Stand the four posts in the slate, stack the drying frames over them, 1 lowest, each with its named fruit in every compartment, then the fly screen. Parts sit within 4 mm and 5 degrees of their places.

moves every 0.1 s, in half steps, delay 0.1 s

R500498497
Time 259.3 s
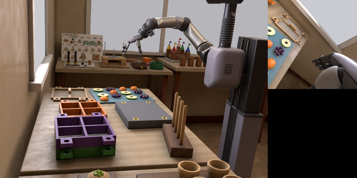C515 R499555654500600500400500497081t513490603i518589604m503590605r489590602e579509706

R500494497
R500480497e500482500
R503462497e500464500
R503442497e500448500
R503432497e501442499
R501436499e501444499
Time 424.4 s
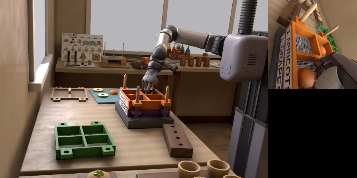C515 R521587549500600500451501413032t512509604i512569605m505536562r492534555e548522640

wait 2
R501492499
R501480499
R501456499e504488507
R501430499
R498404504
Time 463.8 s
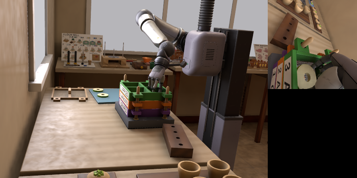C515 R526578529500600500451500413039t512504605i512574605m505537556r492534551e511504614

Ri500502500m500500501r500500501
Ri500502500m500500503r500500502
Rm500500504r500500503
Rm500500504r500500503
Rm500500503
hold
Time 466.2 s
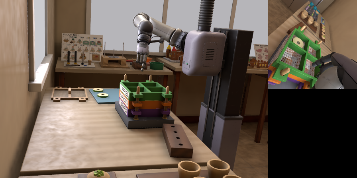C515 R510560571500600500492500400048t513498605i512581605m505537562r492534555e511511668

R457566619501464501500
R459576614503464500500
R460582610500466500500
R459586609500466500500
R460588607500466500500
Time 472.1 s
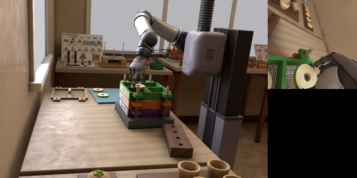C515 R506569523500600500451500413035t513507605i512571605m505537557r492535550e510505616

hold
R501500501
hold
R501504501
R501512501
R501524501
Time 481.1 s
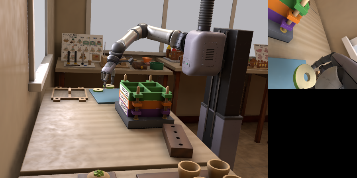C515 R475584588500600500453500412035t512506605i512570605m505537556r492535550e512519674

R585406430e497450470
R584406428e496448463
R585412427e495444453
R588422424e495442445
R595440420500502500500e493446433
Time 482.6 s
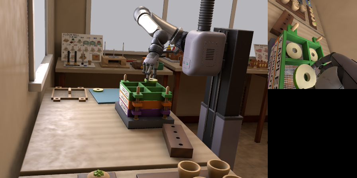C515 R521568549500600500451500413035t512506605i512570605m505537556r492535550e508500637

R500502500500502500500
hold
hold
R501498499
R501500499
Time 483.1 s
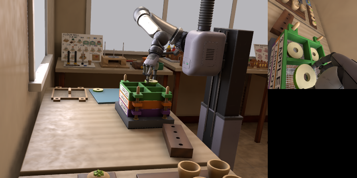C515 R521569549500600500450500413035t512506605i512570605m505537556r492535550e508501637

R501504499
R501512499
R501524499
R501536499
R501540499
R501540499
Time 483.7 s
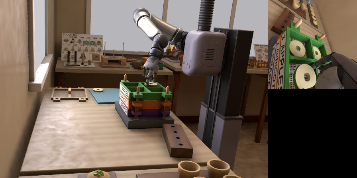C515 R521574549500600500451500413035t512506605i512570605m505537556r492535550e507503636

R500530500
R500520500t501503500i500496500
Rt500501500i500499500
Rt500499500i500501500
Rt500498500i500502500
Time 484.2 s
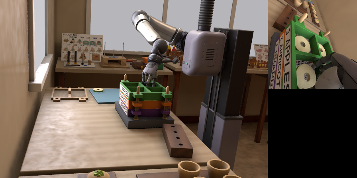C515 R521578549500600500450500413036t513505605i512571605m505537556r492535550e506505635

Rt500497500i500504500
Rt500497500
Rt500498500i500503500m500500501r500500501
Rm500500503r500499503
Rm500500505r500499504
hold
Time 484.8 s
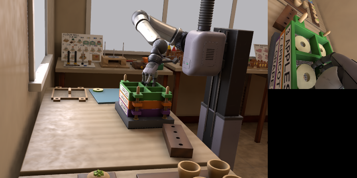C515 R521578549500600500451500413041t513502605i512575605m505537558r492534552e506505635

Rm500500503r500500502
hold
hold
hold
R503500500
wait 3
R500492500
R500482500
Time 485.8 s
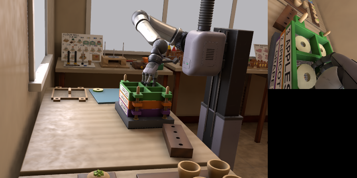C515 R521578549500600500451500413041t513502605i512575605m505536562r492534555e506505635

R500458500e508482514
R500438503e513472523
R491416511e518464538
R481406523t500496500i500505500e520462555
R463418542
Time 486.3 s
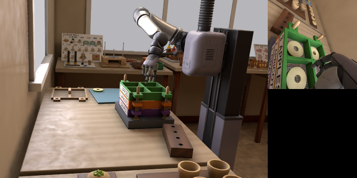C515 R519566551500600500450500413043t513501605i512577606m505536562r492534555e509499640

R445444561500498500500
R429480579
R419510589e508540606
R417530593
R415542594
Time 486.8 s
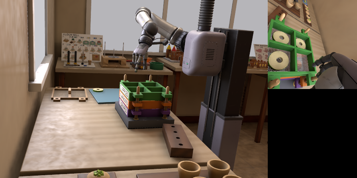C515 R505561566500600500451500413048t513498605i512580605m505536562r492534555e511503661

R414546593
R416548591
R416550591501498501500e525554575
R418552592
R417554593
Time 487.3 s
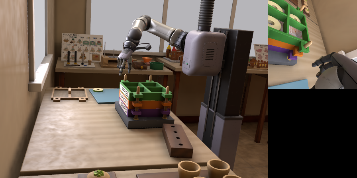C515 R488571585500600500452500412048t513498605i512580605m505536562r492534555e516513677

R417554593
R416554591501498499500
R417552590
R417552590
R417552590e509542519
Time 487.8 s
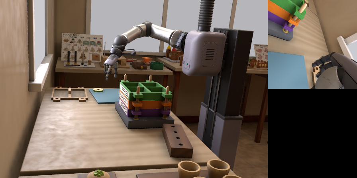C515 R471582604501600500453500412048t513498605i512580605m505536562r492534555e520521685

R420550587
R426548582
R441538566
R458526546
R478514526
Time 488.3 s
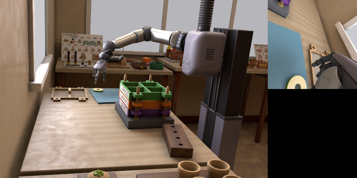C515 R456591620501600500453500412048t513498605i512580605m505536562r492534555e520528686

hold
hold
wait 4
R502496496
hold
hold
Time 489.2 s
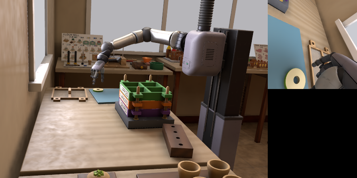C515 R455592621500600500453500412048t513498605i512580605m505536562r492534555e520528686

hold
hold
R501506499
R501514499
R501528499500498500500
R501538499
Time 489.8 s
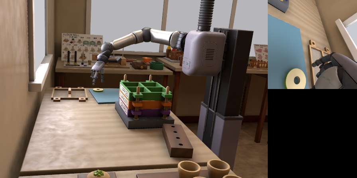C515 R455594621500600500453500412048t513498605i512580605m505536562r492534555e520529686

R501544499
R501542499t500504500i501497500
R501534499t500505500i501496500
R501522499i500496500
Rt500504500i500496500
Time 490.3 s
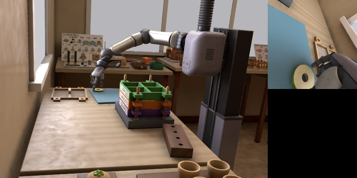C515 R455602621501600500454500411042t513502605i513576606m505536562r492534555e518531685

Rt500504500i500496500
Rt500504500i500496500
Rt500504500i500496500
Rt500499500i500499500
Rt500503500i500495500m500500499r500500499
Rm500500497r500500498
Rt500505500
R501496499t500506500i500495500m500500497r500500498
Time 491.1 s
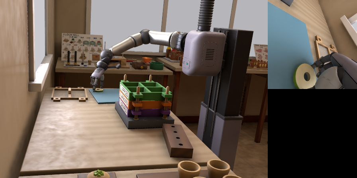C515 R455602621501600500454500411036t513506605i513572605m505537560r492534554e518531684

R501488499m500500498r500500498
R505474493m500500498r500500498
R512458484r500501498
R521444464
R535434441e504470502
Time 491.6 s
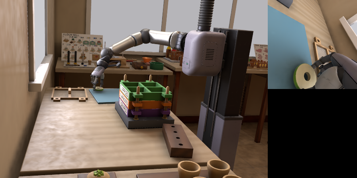C515 R456598620500600500454500411035t513507605i512572605m505537557r492535551e519529685

R549428417501502501500e497468494
R559426402e492464486
R564424395e487456477
R564426392e482450465
R564426392499502499500
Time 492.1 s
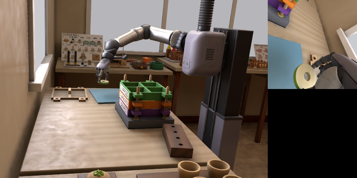C515 R466584603500600501453500412035t513507605i512572605m505537557r492535550e517521681

R564426392
R565426391
R565426391e478448438
R567428392e480448431
R567428392499502501500e483448423
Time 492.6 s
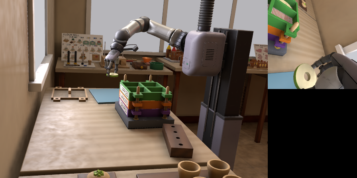C515 R478569581500600500452500412035t513507605i512572605m505537557r492535550e512510669

R567436389e486446415
R568450385e488450405
R570474384e489460396
R568502385500502500500e488474389
R562528396
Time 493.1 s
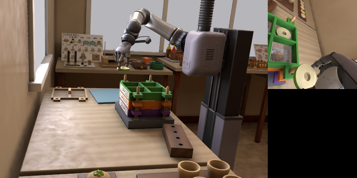C515 R492559558500600500451500413035t513507605i512572605m505537557r492535550e510500650

R552548414
R536554439
R523546466
R512530484
hold
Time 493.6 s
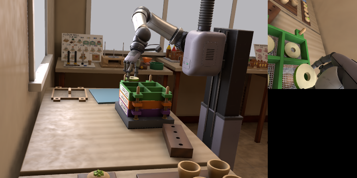C515 R500568544500600500451500413035t513507605i512572605m505537557r492535550e508501636

hold
hold
R500500500
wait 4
R501500501
hold
hold
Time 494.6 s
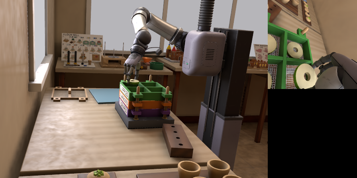C515 R500569544500600500451500413035t513507605i512572605m505537557r492535550e508501636

hold
R501498499
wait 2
R501504499
R501512499
R503526500
R503534500
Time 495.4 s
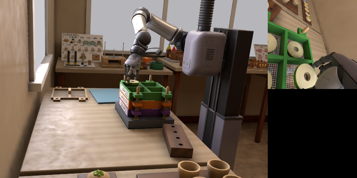C515 R500571544500600500451500413035t513507605i512572605m505537557r492535550e508502635

R503540500e490522493
R503538500e490524493
R503530500
R501518499t500503500i501496500
R501510499t500501500i500499500
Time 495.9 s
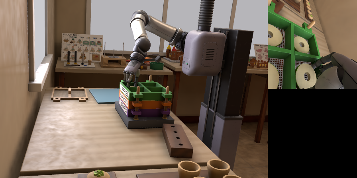C515 R500578544500600500451500413035t513507605i512572605m505537557r492535550e506506634

Rt500499500i500501500
Rt500498500i500502500
Rt500497500i500503500
hold
Ri500502500m500500501r500500501
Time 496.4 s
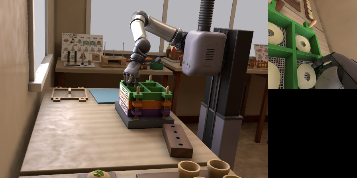C515 R500578544500600500451500413040t512503605i512575605m505537557r492535550e506506634

Rm500500503r500499503
Rm500500504r500499504
hold
Rm500500502r500500502
hold
Rm500500501r500500501
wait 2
R503492500
R503482500
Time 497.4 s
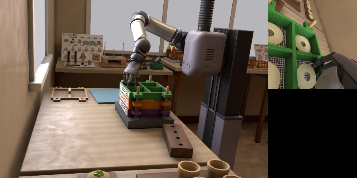C515 R500578544500600500451500413041t513503604i513576605m505536562r492534555e506506634

R503464500
R501452499
R501448499
R501456499
R501472499
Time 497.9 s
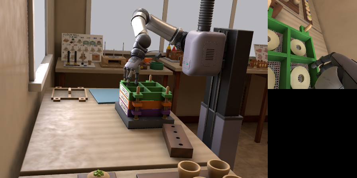C515 R501570544500600500451500413041t513503604i513576605m505536562r492534555e508501636

hold
R501494499
hold
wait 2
Rt500499500i500501500m500500501
Rt500497500i502505500m499501510
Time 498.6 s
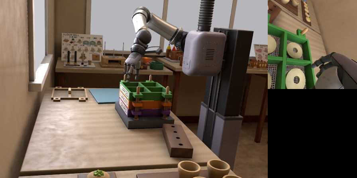C515 R501568544500600500451500413041t513503604i513576605m505536562r492534555e508501636

Rt500492500i504509500m499512530
Rt500489499i505509500m499531539
Rt500490499i506508499m501549532
Ri504505499m501538515
Rm501524502
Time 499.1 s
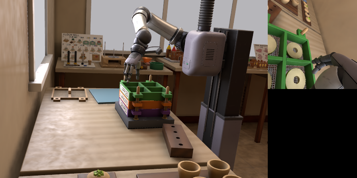C515 R501568544500600500451500413081t513490603i519588605m505579606r492534555e508501636

Rm500511499
Rm500506499
hold
R497498503
R491496508500504500500
R472494520500508500500t500512501i500492501m500491500
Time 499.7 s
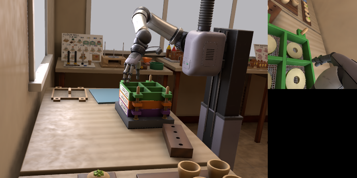C515 R500568544500600500451500413081t513490603i520589604m505589605r492534555e508501636

R449492536500516500500t500516501i500488501m500488500e499506534
R426496552500522500500i500488500m500488500e497510547
R408500566500528500500t500511500m500488500e496514552
R399508574501532499500t500513500i500492499m500488500e498514554
R395514578500532500500t500506500i500488500m500488500e498518548
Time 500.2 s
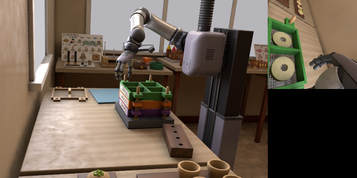C515 R485568555500600500438500422051t513509605i520574605m505571605r492534555e508502645

R392520578500534500500t500499500i500487500m500488500e497522544
R394522576501532501500i500490500m500495500
R394522576501532501500i500495500m500496500
R394524576501532501500t500504500i500500499m500499500
R394528576500534500500t500507500i500501500r500500498
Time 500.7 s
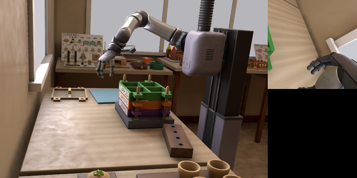C515 R465572569500600500423500436040t513509605i520560605m505561605r492534555e507507653

R396532576500534500500t500506500i500499500m500499500r499500500e492532515
R398534575500532500500t500505500r500500501
R398540575501532501500t500501500i500501500r500500501
R397542574501532501500t500506499i500499500m500497499r500500499
R398544572501532501500t500503500m501500500r500499500
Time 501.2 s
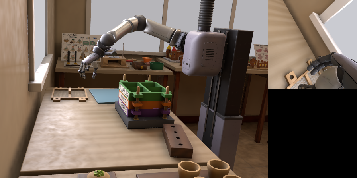C515 R444579585501600500410501456032t513516605i520561605m505560605r492534555e505513654

R401544570500530500500t500504500m500499500r500500499
R407544567501528501500t500501500m500501500r500500501
R421538556501524501500m500501500e487550477
R442530543501518501500
R463518528500512500500
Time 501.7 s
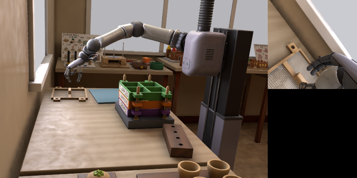C515 R424588598501600500403501474027t513520604i520559605m505560605r492534555e502523650

R482508513
hold
R501498499500502503500
hold
hold
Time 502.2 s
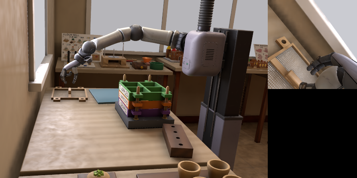C515 R421590601501600500402501478028t513520604i520559605m505560605r492534556e502524649

hold
R501504499
R501514499
R501530499
R503542497
